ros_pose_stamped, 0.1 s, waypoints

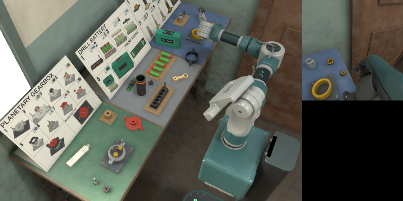R 384 -722 117, 42 -38 -82, -68 -73 0, 31, tips 15 15 125, 15 78 125, 7 43 74, -10 40 66, -21 39 60. Base. Camera 39 548 1265, 29 -51 -81, -88 -47 -2
pose: {position: {x: 0.3842, y: -0.7216, z: 0.1174}, orientation: {x: 0.889, y: -0.348, z: 0.279, w: 0.107}}
gripper: {position: 0.0307}
thumb: {thumb_x: 0.0151, thumb_y: 0.0152, thumb_z: 0.1246}
index: {index_x: 0.0148, index_y: 0.0783, index_z: 0.1254}
middle: {middle_x: 0.0067, middle_y: 0.0435, middle_z: 0.0738}
ring: {ring_x: -0.0099, ring_y: 0.0405, ring_z: 0.0659}
little: {little_x: -0.0211, little_y: 0.0395, little_z: 0.0596}
base: {forward: 0.0000, left: 0.0000, turn_left: 0.000}

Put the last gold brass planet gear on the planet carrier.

pose: {position: {x: 0.3599, y: -0.7908, z: 0.0628}, orientation: {x: 0.884, y: -0.358, z: 0.279, w: 0.112}}
gripper: {position: 0.0299}
thumb: {thumb_x: 0.0152, thumb_y: 0.0154, thumb_z: 0.1246}
index: {index_x: 0.0148, index_y: 0.0784, index_z: 0.1254}
middle: {middle_x: 0.0066, middle_y: 0.0436, middle_z: 0.0734}
ring: {ring_x: -0.0099, ring_y: 0.0404, ring_z: 0.0655}
little: {little_x: -0.0210, little_y: 0.0396, little_z: 0.0597}
base: {forward: 0.0000, left: -0.0008, turn_left: -0.001}
